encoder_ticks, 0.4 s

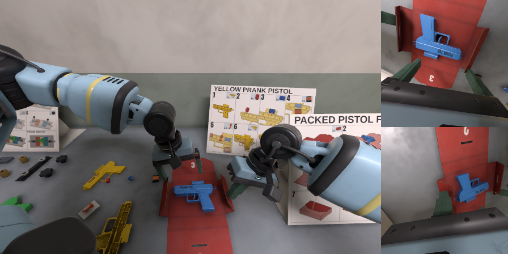R joints 120 13 -84 86 -78 81 -140, 489 52 850, -20 31 -93, -50 79 37, 0. L joints -18 131 48 121 105 -56 93, 471 215 863, 12 -18 -98, -52 82 -22, 110. Torso joints 307. Base. Camera 223 44 1229, 74 41 -53, 49 -87 0
3410,2193,1088,3027,1164,2965,453,0,1840,3536,2594,3428,3242,1407,3106,110,307,0,0,2048

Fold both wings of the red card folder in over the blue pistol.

3364,2202,1124,3024,1201,2928,426,0,1827,3575,2609,3401,3258,1415,3114,110,307,0,0,2048
